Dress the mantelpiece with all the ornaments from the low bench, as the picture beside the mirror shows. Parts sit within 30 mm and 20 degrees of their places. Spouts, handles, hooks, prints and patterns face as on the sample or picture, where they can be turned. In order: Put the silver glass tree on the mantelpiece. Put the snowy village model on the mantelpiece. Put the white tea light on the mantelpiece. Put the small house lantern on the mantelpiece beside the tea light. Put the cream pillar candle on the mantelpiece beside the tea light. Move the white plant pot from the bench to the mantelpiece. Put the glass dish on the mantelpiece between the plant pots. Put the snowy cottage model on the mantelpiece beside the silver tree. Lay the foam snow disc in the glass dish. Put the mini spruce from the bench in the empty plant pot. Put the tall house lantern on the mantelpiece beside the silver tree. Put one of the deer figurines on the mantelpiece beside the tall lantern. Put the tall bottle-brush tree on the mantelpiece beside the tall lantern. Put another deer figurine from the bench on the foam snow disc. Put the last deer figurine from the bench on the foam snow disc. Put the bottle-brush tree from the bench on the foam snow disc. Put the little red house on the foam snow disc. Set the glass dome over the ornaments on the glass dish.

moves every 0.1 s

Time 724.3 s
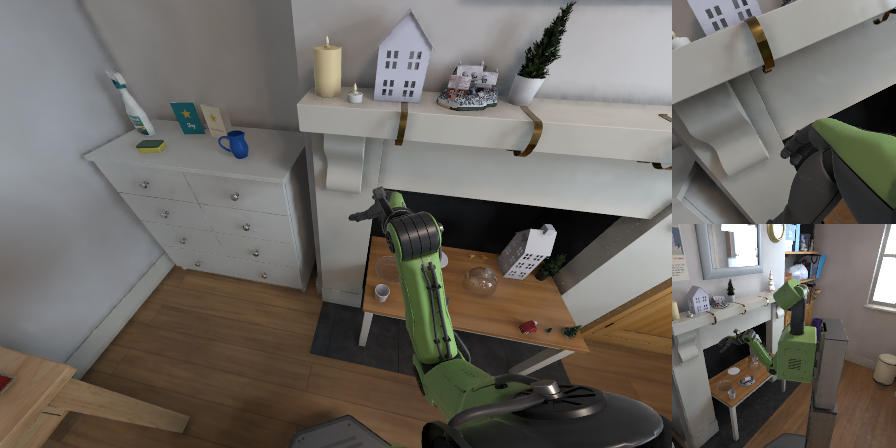C545 R520599363442560555570502572080t515499624i524594625m507594625r490540566e550630281 E486545

R517549503497502498500
R517549504498502498500
R517548505498501498500
R517548506498501498500
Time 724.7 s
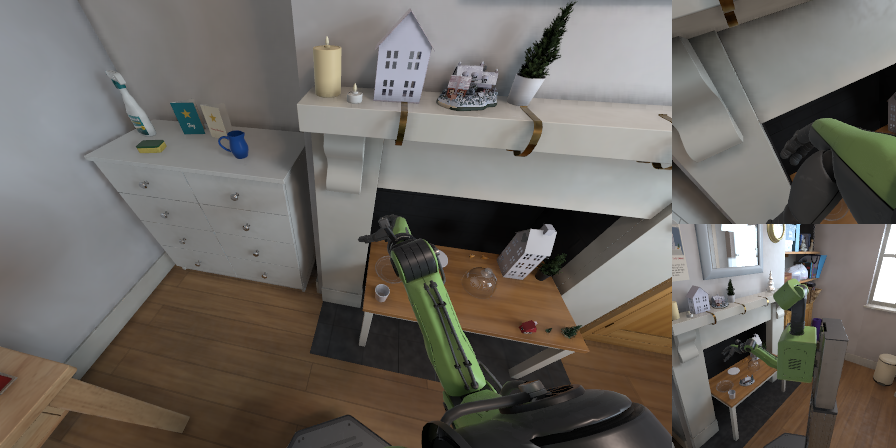C545 R527621365445563554571503570080t515499624i524594625m507594625r490540566e562633267 E486545

R518548507498500498500
R518548507498500498500
R518548506498500498500
R518548506
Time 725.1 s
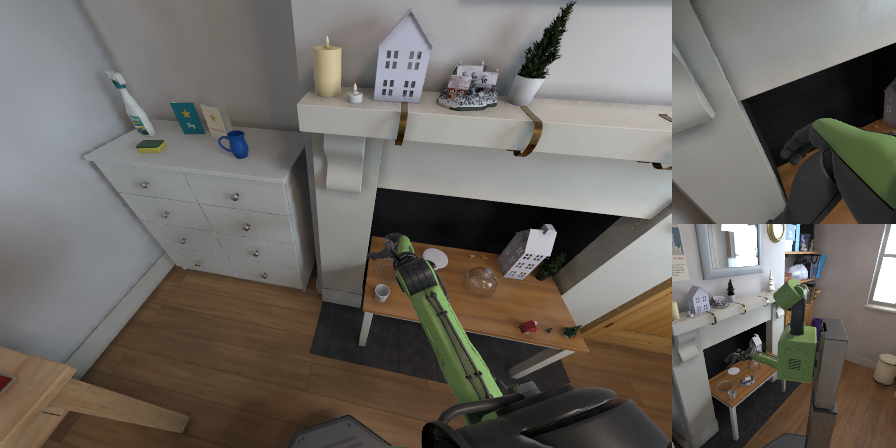C545 R535643368446566552571502570080t515499624i524594625m507594625r490540566e569632259 E486545

R518547507499500498500
R518548507499499498500
R518548507499499498500
R519547508499500498500
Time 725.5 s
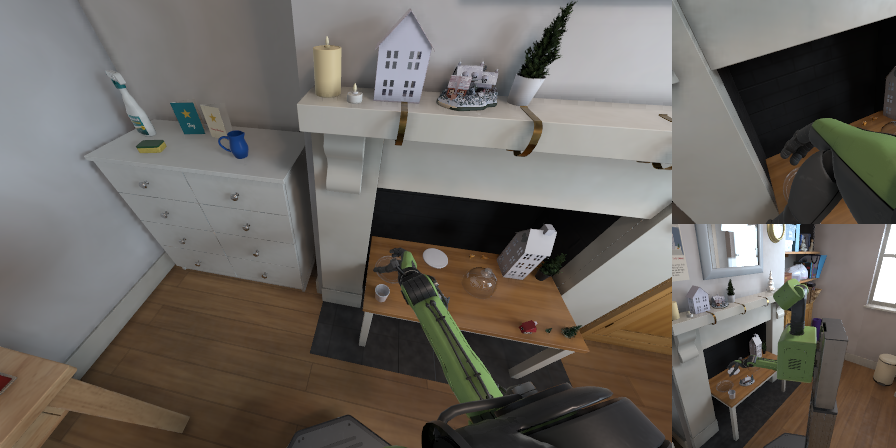C545 R543664371447568551570502571080t515499624i524594625m507594625r490540566e570632257 E486545

R519546509499500498500
R518546508499500498500
R517545507500500498500
R515537505500500498500
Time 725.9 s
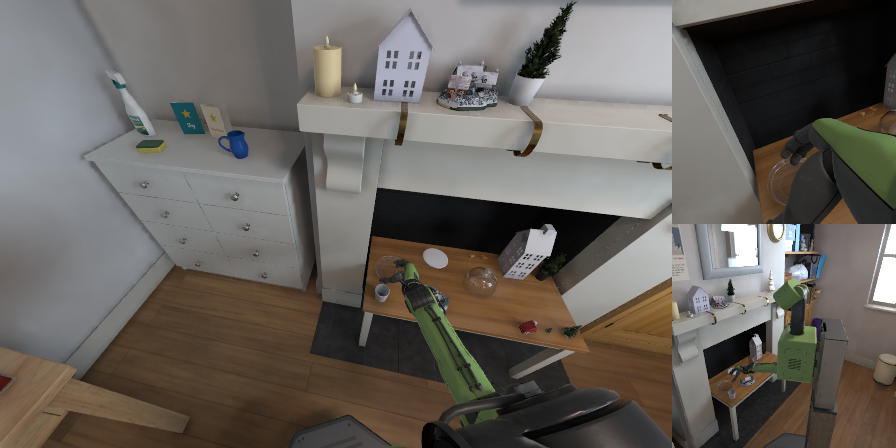C545 R550684374449570550570500571080t515499624i524594625m507594625r490540566e568632261 E486545

R512527502
R507514501
hold
hold
hold
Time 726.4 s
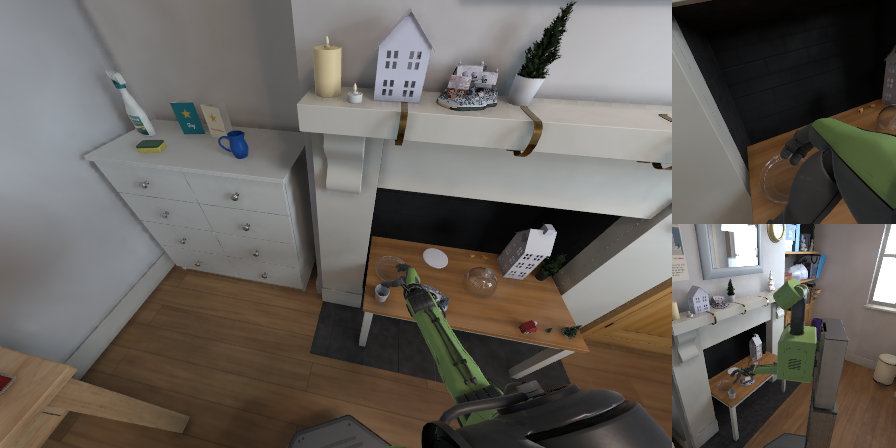C545 R553690374450570550570500571080t515499624i524594625m507594625r490540566e566632263 E486545

hold
hold
R500504500e500504500
R500511500e500512500
R499519500e500519500
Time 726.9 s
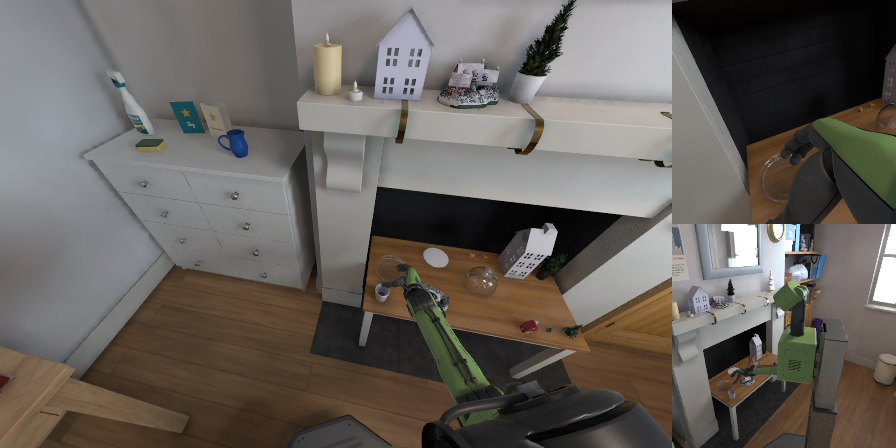C545 R553690374450571550570500571080t515499624i524594625m507594625r490540566e566632264 E486545

R499524500e499522501
R500527500e498522502
R500524500e499521501
R500521500e500521500
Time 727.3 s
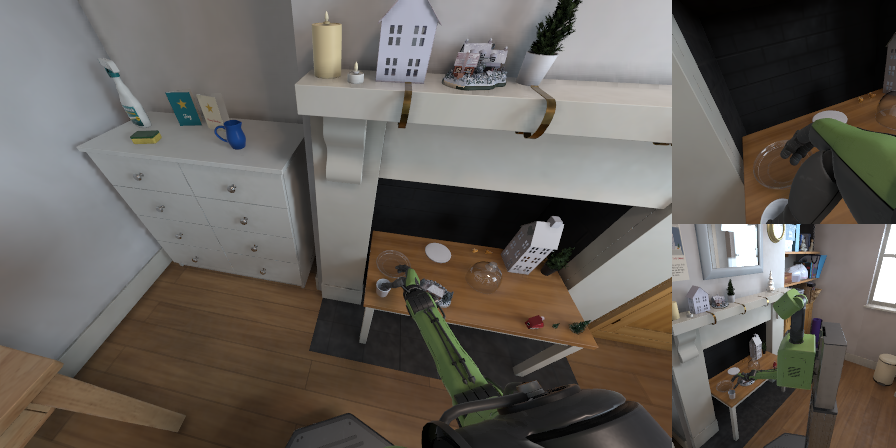C545 R553692374449571550570500571080t515499624i524594625m507594625r490540566e566632264 E486545

R500521500e500521500
R500520500e500521500
R499518500e500520499
R500515500e502520498
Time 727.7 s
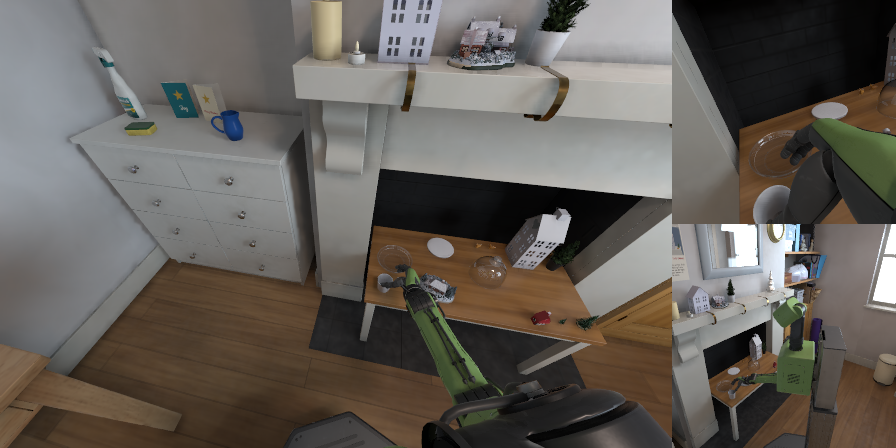C545 R552691374449570550570500571080t515499624i524594625m507594625r490540566e566632264 E486545

R500508500e502514498
hold
hold
hold
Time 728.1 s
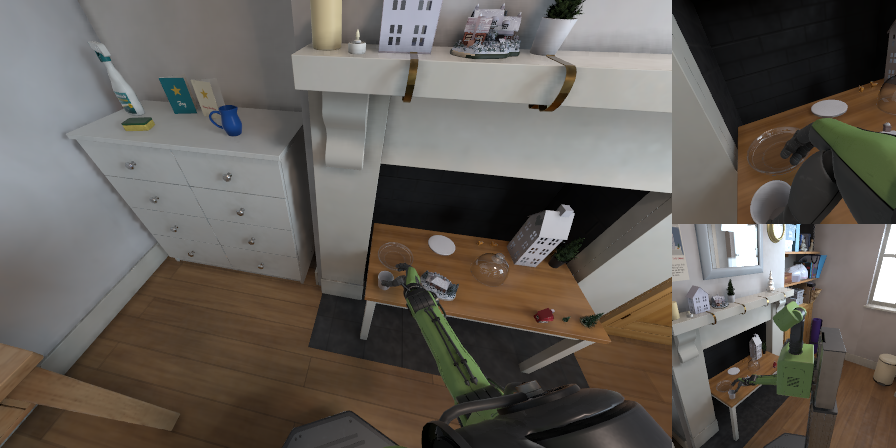C545 R552689374450571550570500571080t515499624i524594625m507594625r490540566e566632263 E486545

hold
R497511503500499500500
R493520505
R493521505
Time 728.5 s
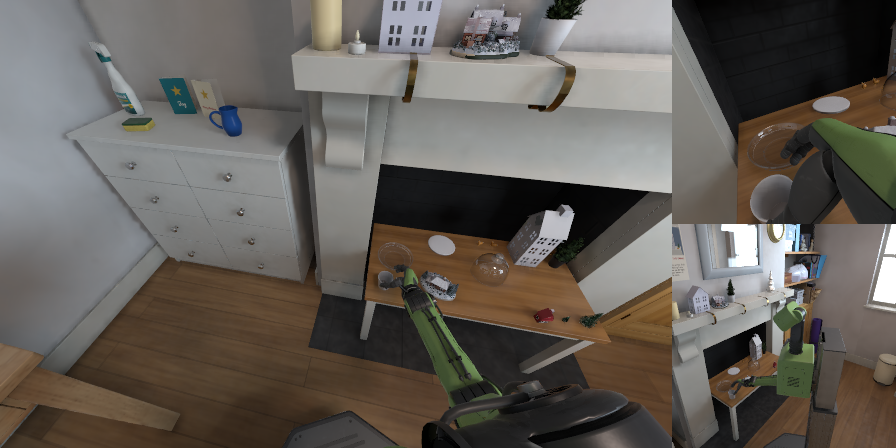C545 R551694375449570549570500572080t515499624i524594625m507594625r490540566e563632266 E486545

R495517505
R496512504500499500500
R497508502
R499505501
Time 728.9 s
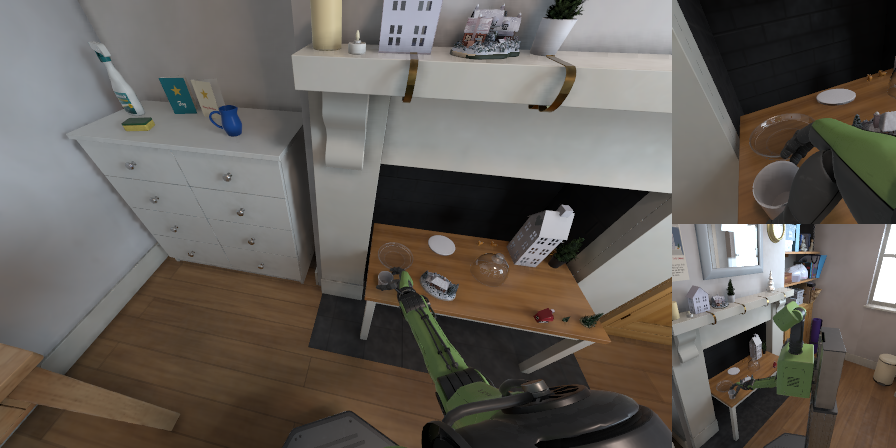C545 R549700377449570549569500572080t515499624i524594625m507594625r490540566e559632271 E486545

hold
hold
Rt500505500i500495500m500496500
Rt500506500i500494500m500495500
Rt500506500i500494500m500495500
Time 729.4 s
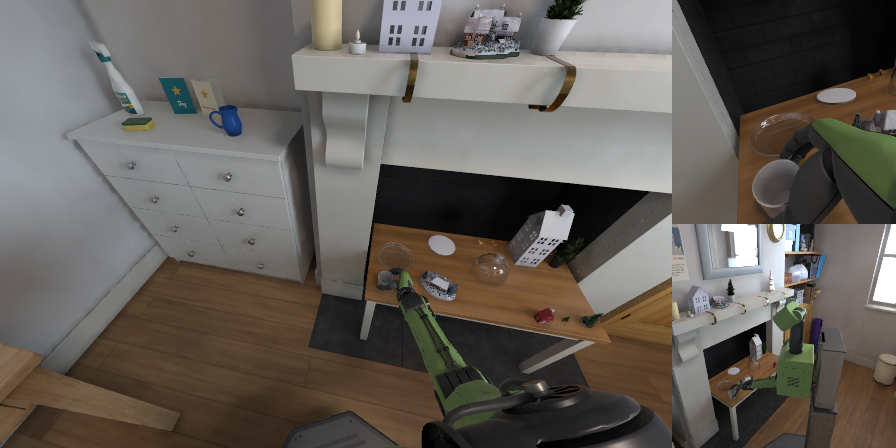C545 R549700377449570549569500572072t515503624i524590625m507591625r490540566e559632271 E486545

Rt500505500i500494500m500495500
Rt500505500i500494500m500495500
Rt500505500i500494500m500495500
Rt500505500i500495500m500495500
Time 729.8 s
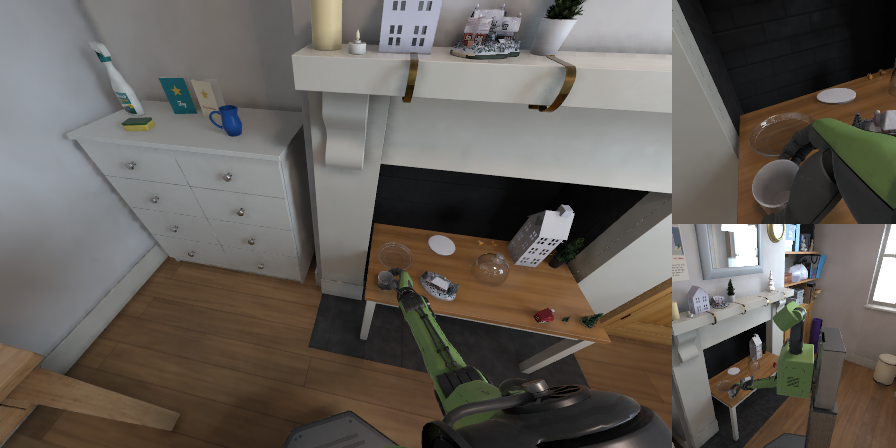C545 R549700377449570549569500572060t515509624i524583625m507585626r490540566e559632271 E486545

Rt500505500i500495500m500495500
Rt500504500i500495500m500495500
Rt500499500i499500500m500495500
Ri500501500m500495500
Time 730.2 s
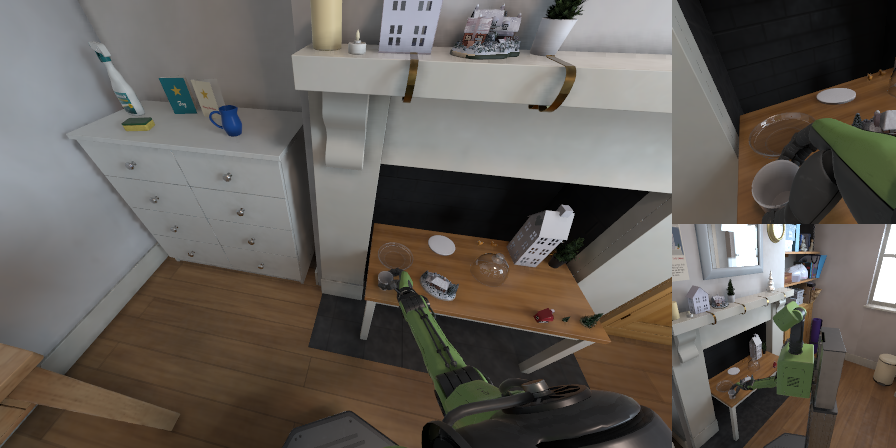C545 R549700377449570549569500572053t515511624i524580625m507579626r490540566e559632271 E486545

Rt500501500i500499500m500499500
Rt500508500i500497500m500499499r500500499
Rt500512499i500495500m500497499r500500497
Rt500510499
Ri499494499m500495499r500500497
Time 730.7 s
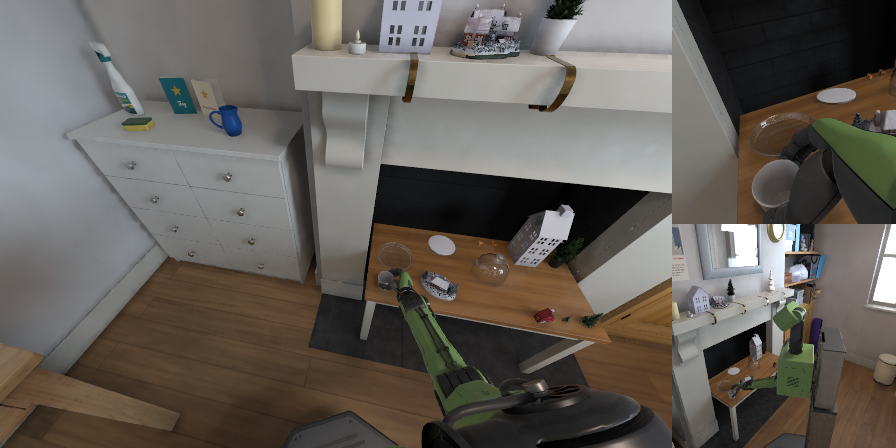C545 R549700377449570549569500572051t515513624i524580625m507579625r490540563e559632271 E486545

Rr500500497
hold
Ri500495500r500500497
R500499500
R500497500t501510499r500501497
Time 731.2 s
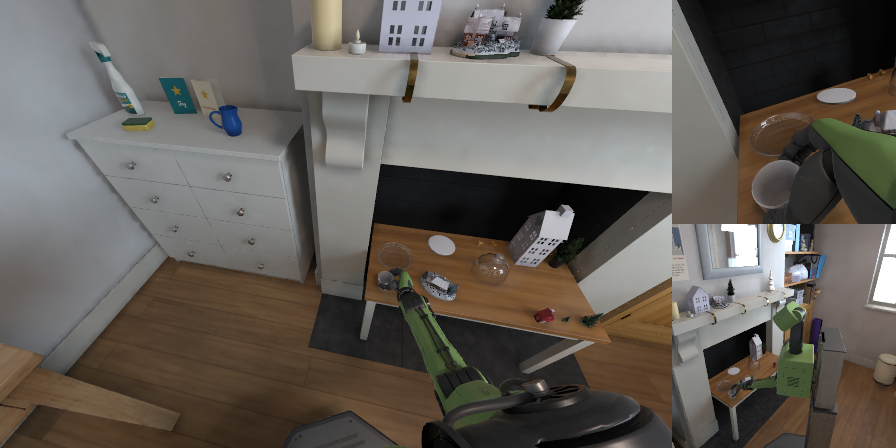C545 R549700377449570549569500572051t515512624i524579625m507578625r490540559e559632271 E486545

R500494500
R500491500
R500489500r500501499
R500486500500500500500
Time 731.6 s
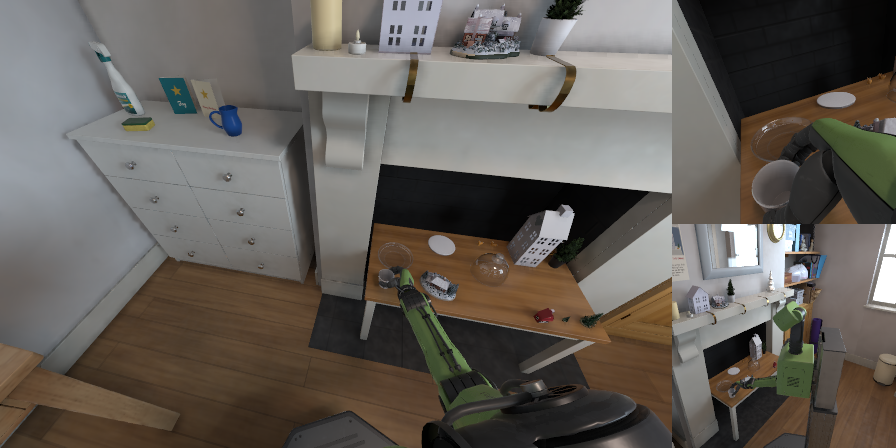C545 R549696377449571549569500572051t515513624i524579625m507578625r490542557e561632269 E486545

R500485500
R500490500r500501499
R499496500500500500500
hold
hold
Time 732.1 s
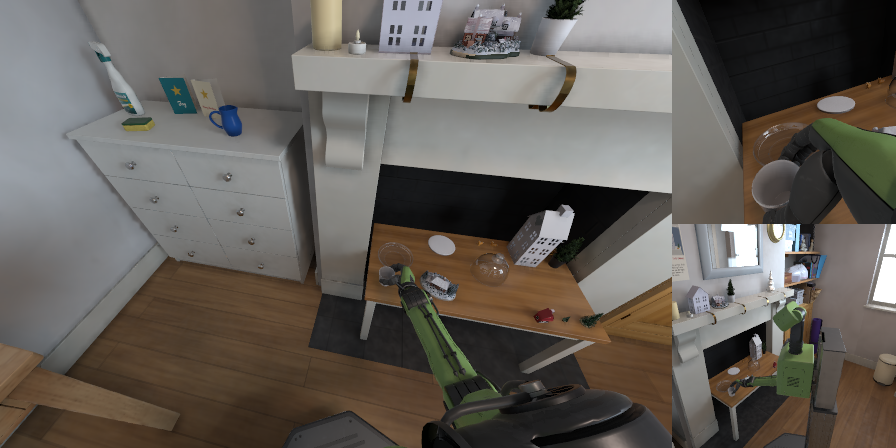C545 R549693377449571549569500572051t515513624i524579625m507578625r490543556e562632267 E486545

hold
R500497500e500496500
R500491500e500490500
R500484500e500484500
R500478500e501481499
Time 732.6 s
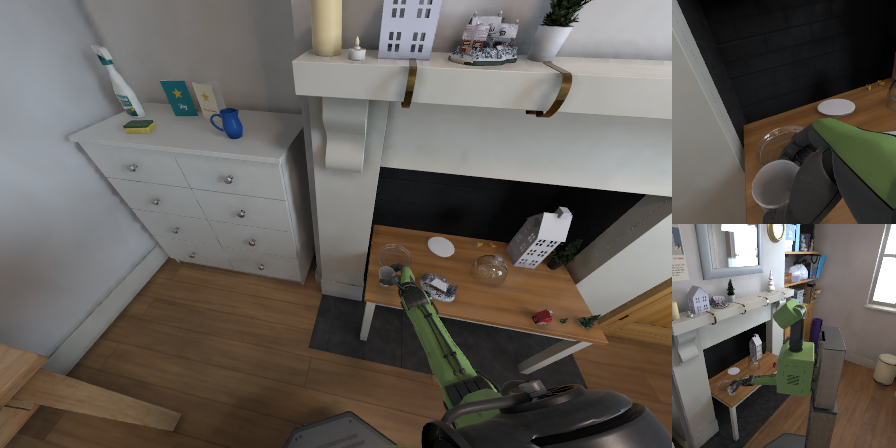C545 R549693377449571549569500572051t515513624i524579625m507578625r490543556e562632267 E486545

R500474499t502509499e503480497
R500476499e502480498
R500480500e500480500
R500480501e500480501
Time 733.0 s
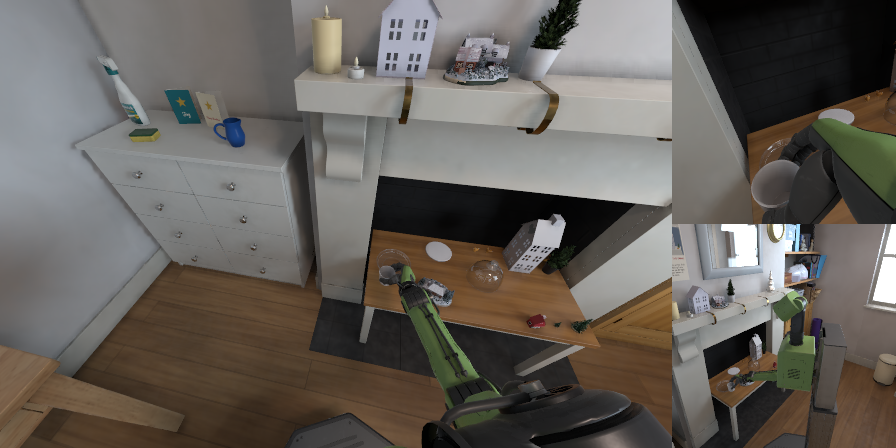C545 R549691377449571549569500572051t516513624i524579625m507578625r490543556e563632267 E486545

R500479500e500480500
R500479500e500479500
R500479500e500479500
R500479500e500479500
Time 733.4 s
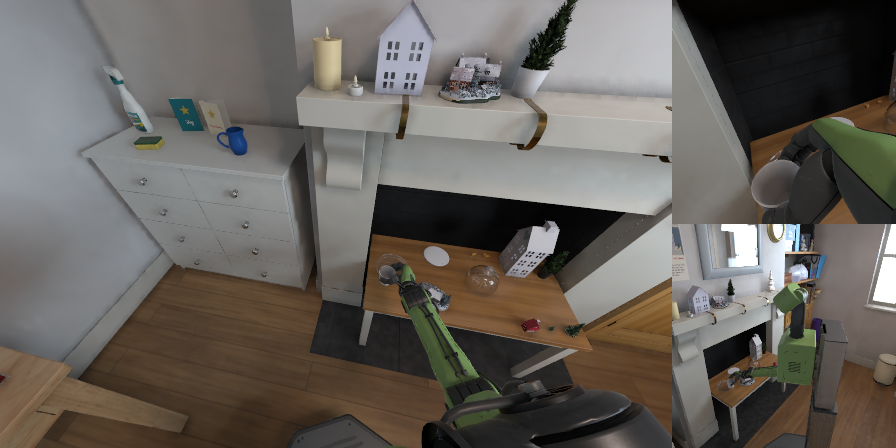C545 R549691377449571549569500572051t516513624i524579625m507578625r490543556e563632267 E486545

R500480500e500479500
R500480499e500479500
R500479500e500479500
R500480500e499479501
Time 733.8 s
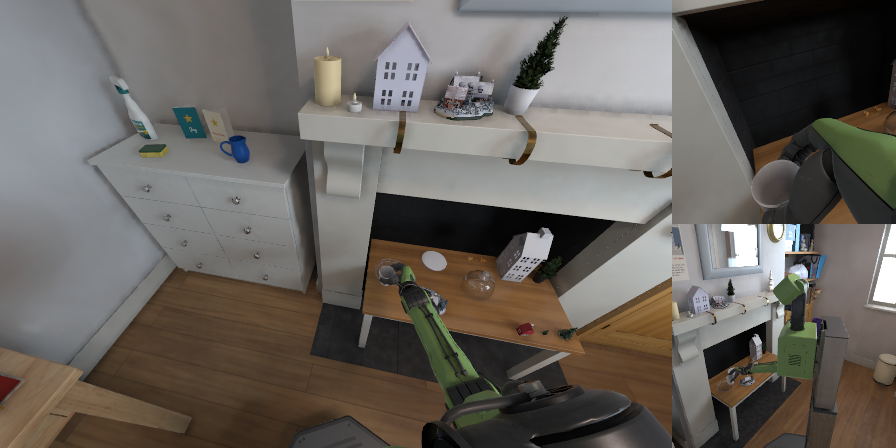C545 R549691377449571549569500572051t516513624i524579625m507578625r490543556e563632267 E486545

R500485500e498479503
R499492500e498487502
hold
R500499500
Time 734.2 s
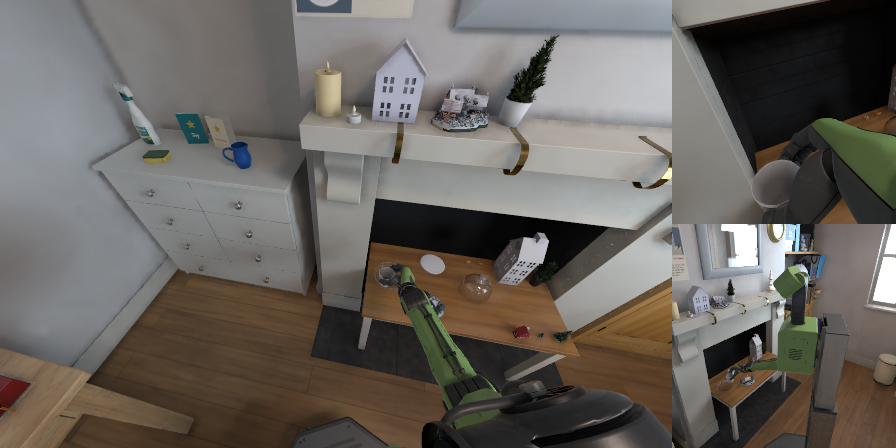C545 R549693377449571549569500572051t516513624i524579625m507578625r490543556e562632268 E486545

hold
hold
hold
B501500498
B504500490
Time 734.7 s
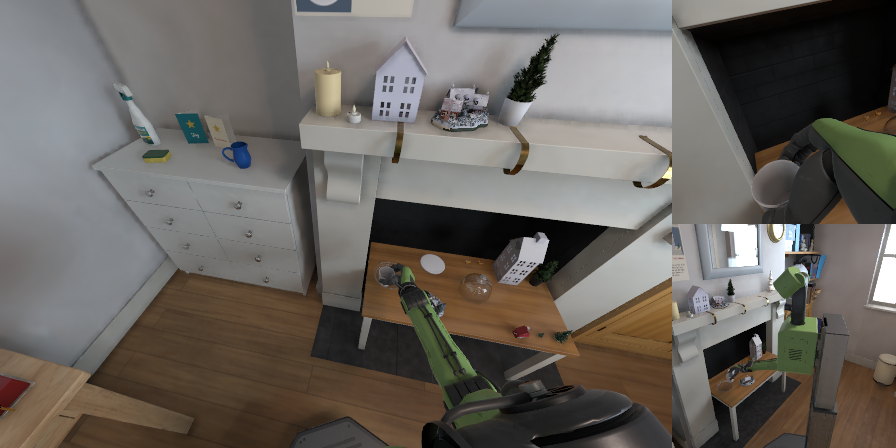C545 R549693377449571549569500572051t516513624i524579625m507578625r490543556e562632267 E486545

B508500477
R501500500 B512500463
B516499452
B520499443
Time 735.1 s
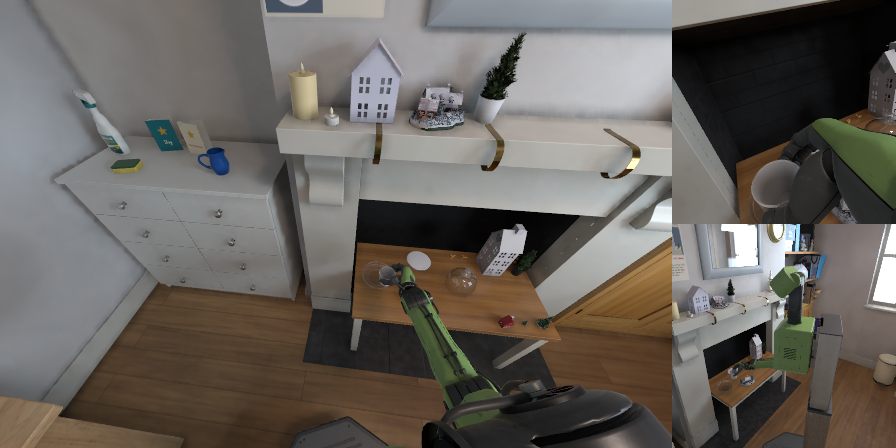C545 R549693377449571549569500572051t516513624i524579625m507578625r490543556e562632267 E486545

Rt500509499 B522499437
R500500500 B524498431
R501500499 B526498425
B527498425
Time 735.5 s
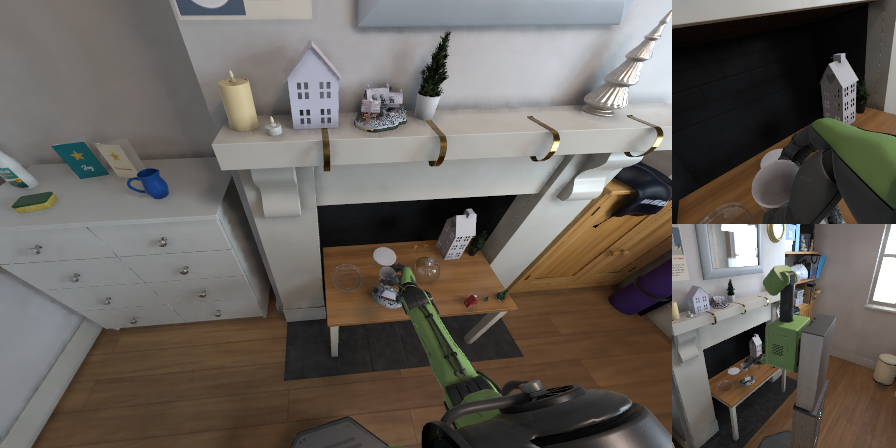C545 R550693377449571549569500572051t515513624i524579625m507578625r490543556e563632267 E486545

B526498426
B525498429
B523498434
R500499500 B521499440
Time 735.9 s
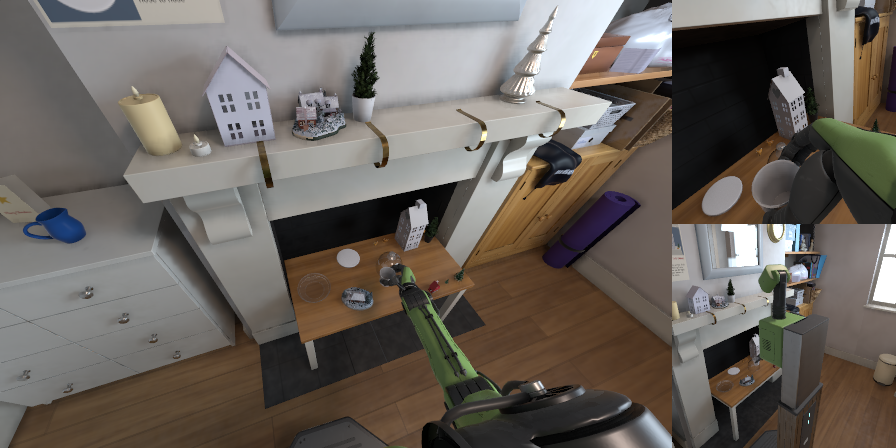C545 R550693377449571549569500572051t515513624i524579625m507578625r490543556e563632267 E486545

B518499449
B515499458
R499499500 B511499469
B506499482
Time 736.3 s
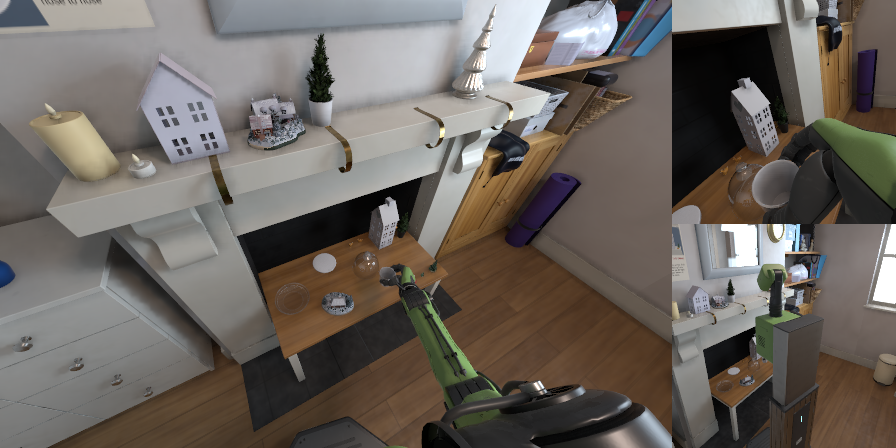C545 R549693377449571549569500572051t515513624i524579625m507578625r490543556e562632267 E486545

hold
R499499500
hold
hold
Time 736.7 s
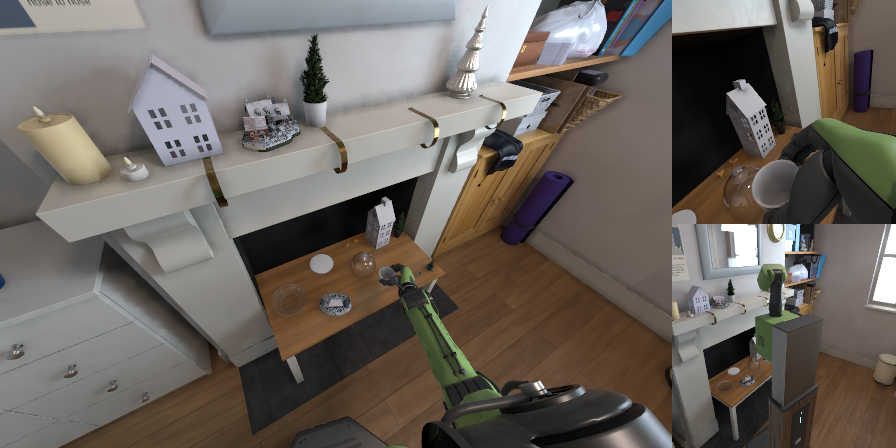C545 R549693377449571549569500572051t515513624i524579625m507578625r490543556e562632267 E486545

R502488502 B500500500
R504474503500501499500
R506460502499502498500
R505452501499503498500
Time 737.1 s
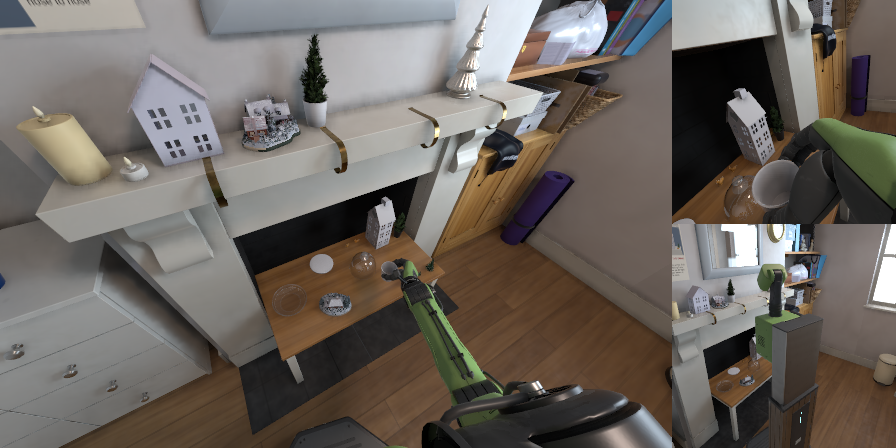C545 R551683378451572550571499571051t515513624i524579625m507578625r490543556e566632265 E486545

R505448502499503498500
R504447502500504498500
R505447502500504498500
R506447502500504497500
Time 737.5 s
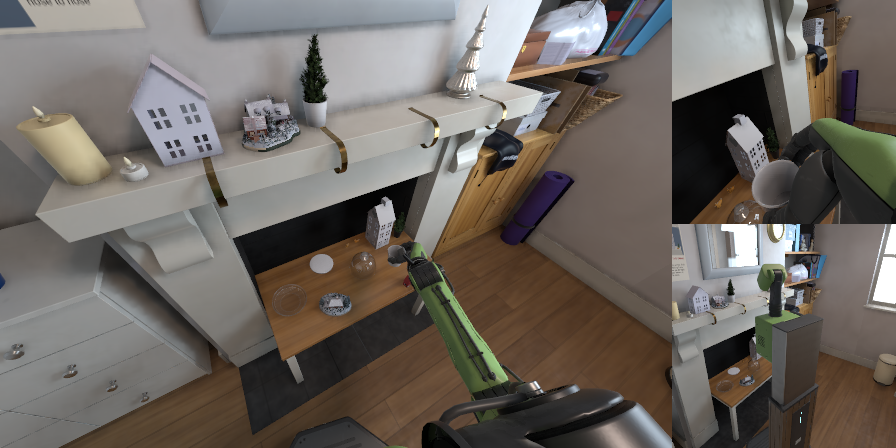C545 R553660379456574552575497567051t515513624i524579625m507578625r490543556e574629265 E486545

R505447502501505497500
R505448502501505497500
R505448501501505496500
R505447501501505496500
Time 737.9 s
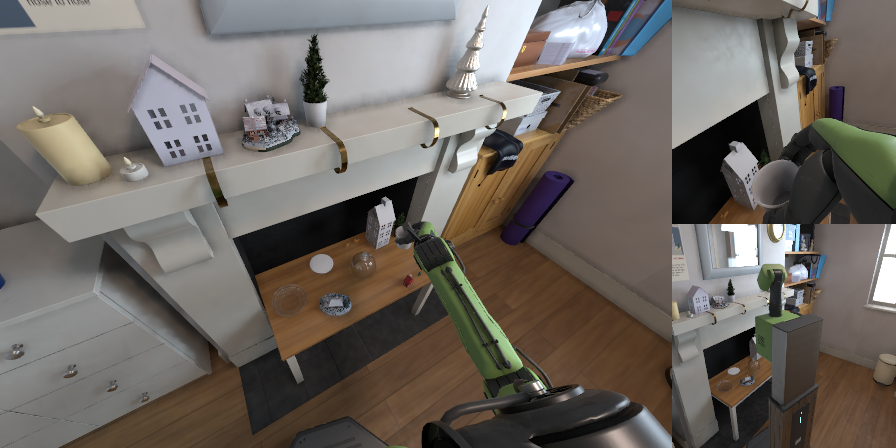C545 R556637379464575556579493561051t515513624i524579625m507578625r490543556e580624271 E486545

R505447501501505496500
R505447501501505496500t502509500i499495499m500497500
R506447501502505496500
R506447501502505497500
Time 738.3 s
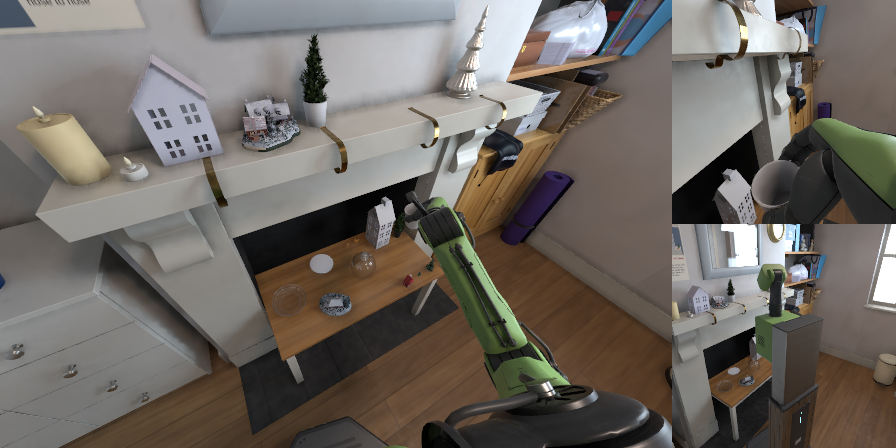C545 R559613380473576560583487554051t516512624i524579625m507578626r490543556e581619281 E486545

R506447500501505497500
R506448500501504497500
R505448501501503497500
R506447502501503497500
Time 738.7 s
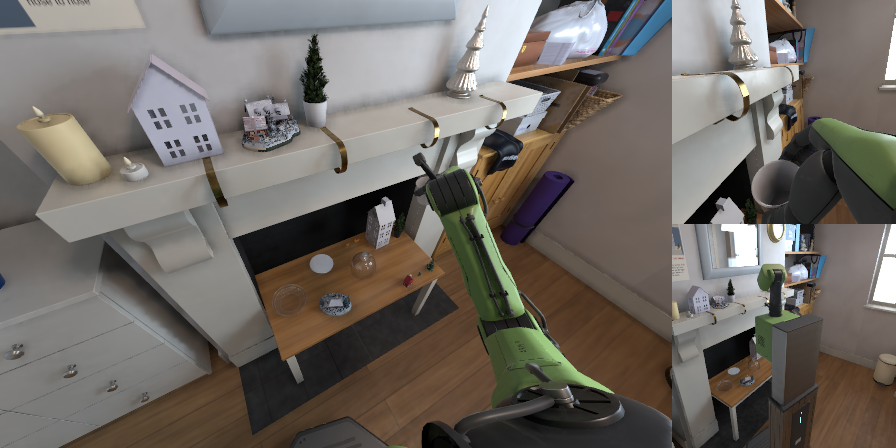C545 R562590380481576562586482548051t516513624i523579625m507578626r490543556e579611294 E486545

R506447503501503498500
R506447503501502499500
R505447505
R504447508t500509499m500496499
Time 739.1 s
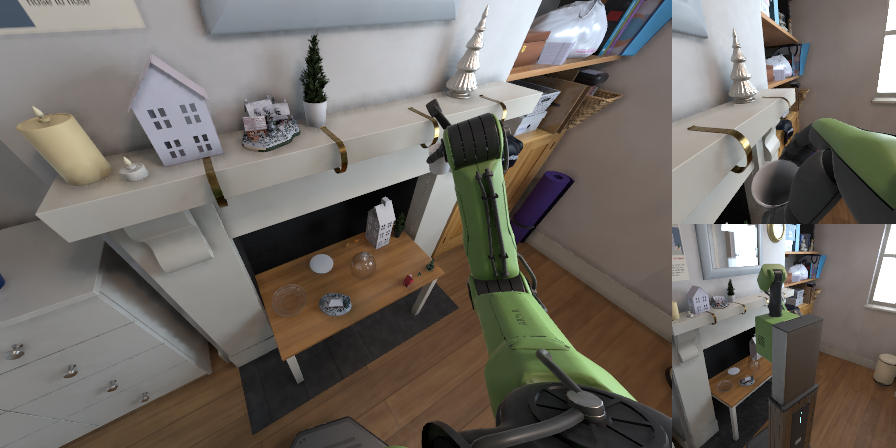C545 R564567382484575564587480546051t516512624i523579625m507578626r490543556e575599308 E486545

R501450513500498501500
R498452519500496503500
R493458527500495504500
R488466535500494505500
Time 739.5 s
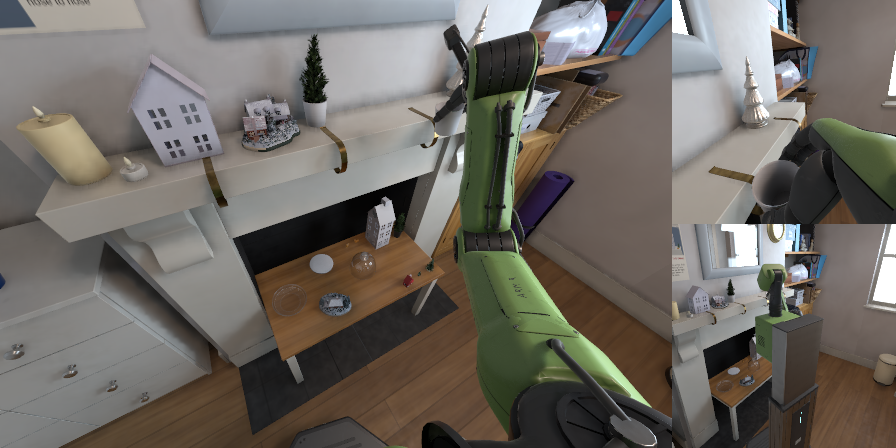C545 R563546390477575562585484551051t515512624i523579625m507578626r490543556e566582321 E486545

R483479542499493506500
R480490546499493506500
R478497547500494506500
R478501545500495506500
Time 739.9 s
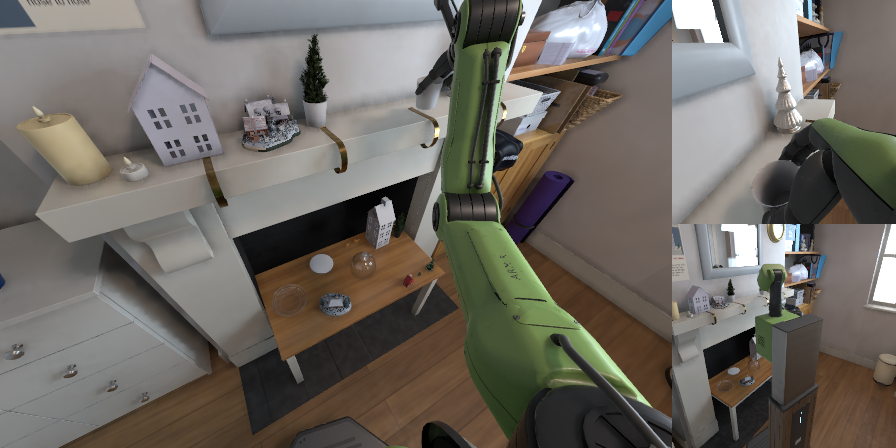C545 R555540410464574557580493560051t515512624i523579625m507578626r490543556e555570328 E486545

R480501541500495505500
R483500538500496504500
R485502533500497504500
R487505528501497503500
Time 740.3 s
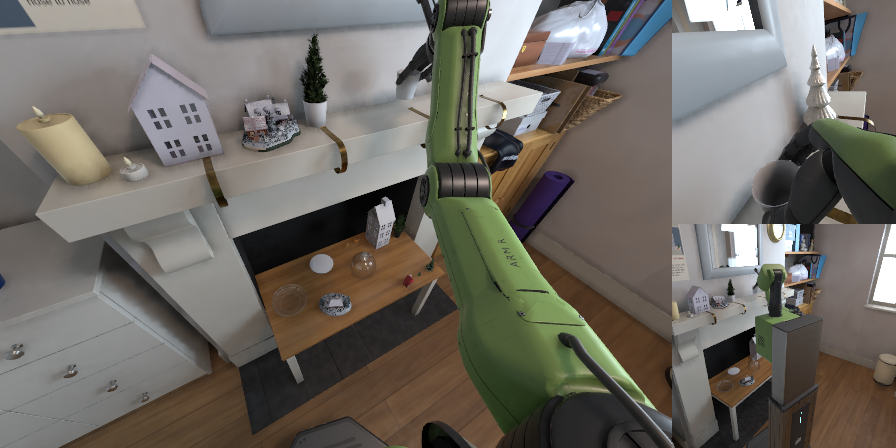C545 R546540426455572553576499565051t515512624i523579625m507578626r490543556e548558330 E486545

R490513519501499502500
R494519510
R498519504
R500513501
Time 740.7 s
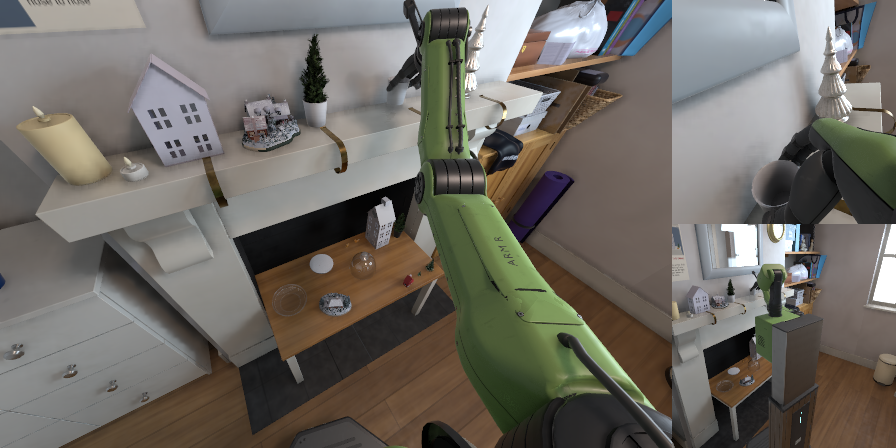C545 R543546432454571553575500566051t515512624i523579625m507578626r490543556e546558330 E486545

R500510500500501501500
R500507499
R500504499
hold
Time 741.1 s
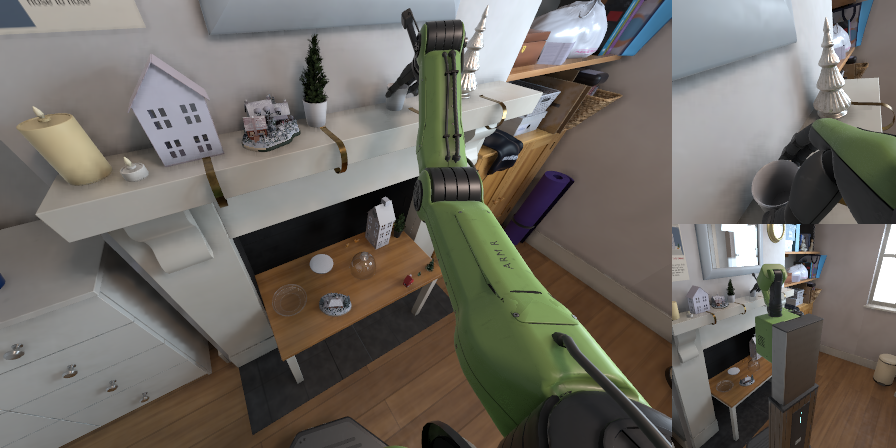C545 R543550432454571554576500565051t515512624i523579625m507578625r490543556e546561330 E486545

R500501500500500500500
hold
Rt499507500i500496500m500497500
Rt500502500i500499500m500499500
Rt500499500i500501500m500501500
Rt500498500i500502500m500502500
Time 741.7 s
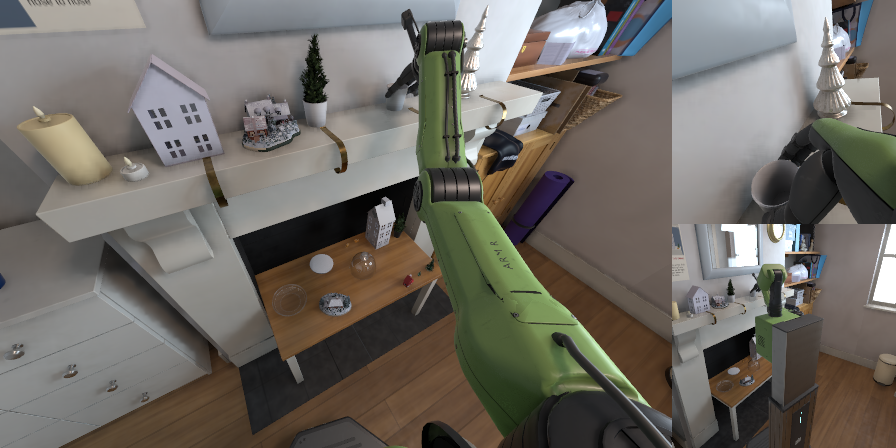C545 R543550432454571554576500565053t516511624i524579625m507578626r490543556e546561330 E486545

Rt500497500i500503500m500504500
Rt500496500i500504500m500505500
Rt500494500i500508500m500509500r500498504
Rr500499505
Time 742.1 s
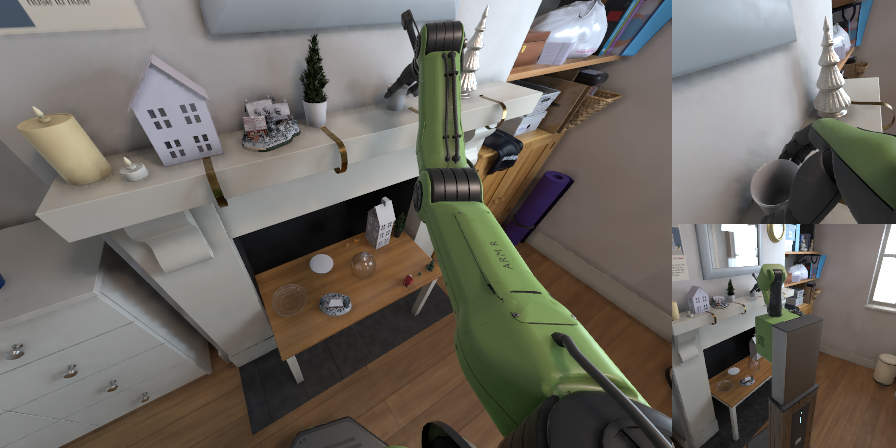C545 R543550432454571554576500565063t515507624i524585625m507585626r490542556e546561330 E486545

Rr500500506
Rr500499506
R500498500i500501500
R502493498r500499503
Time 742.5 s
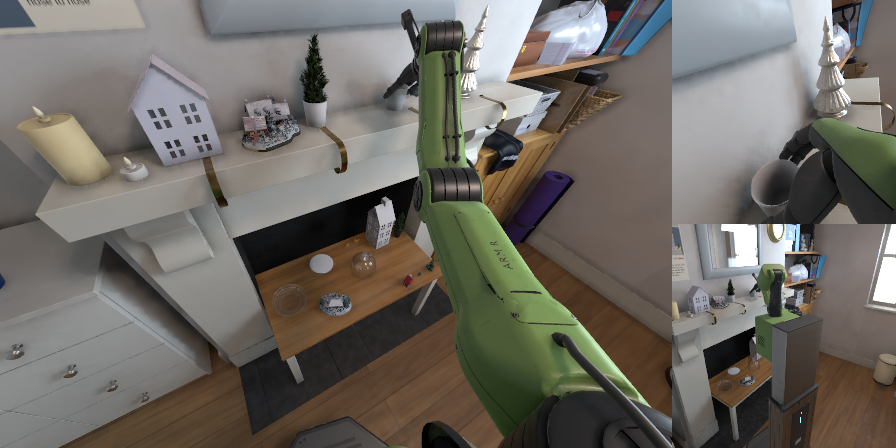C545 R543550432454571554576500565070t515504624i524589625m507589626r490541564e546561330 E486545

R503488495
R505481493r500500501
R507476491
R507479484500500498500
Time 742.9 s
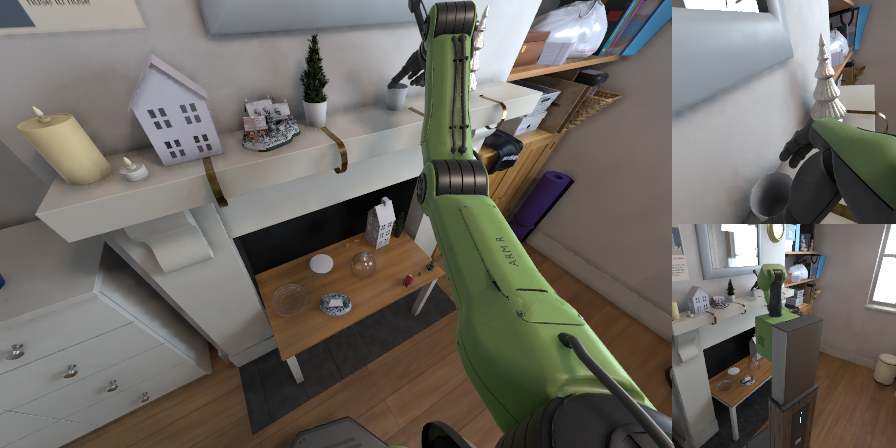C545 R545542429454571554576500565070t515504624i524589625m507589626r490540566e547557330 E486545

R505488476501500497500
R502499471502501496500
R500507469502500495500
R500512466501500494500
